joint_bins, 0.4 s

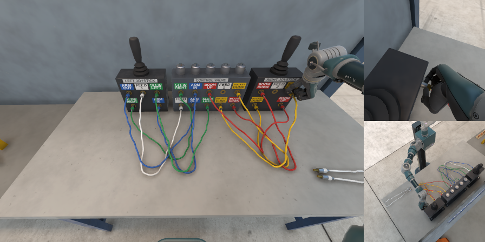R joints 106 54 -119 54 -90 65 -76, 675 -502 117, 39 35 -85, -2 -92 -38, 0, tips 13 38 104, 18 62 108, 7 45 63, -10 43 56, -22 42 50. Torso joints 659. Base. Head 0 47. Camera 129 -8 521, 68 0 -73, 0 -100 -1

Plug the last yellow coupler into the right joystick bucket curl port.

129 131 128 131 127 128 128 0 128 128 128 128 128 128 128 128 128 128 128 128 128 128 128 128 128 128 128 128 128
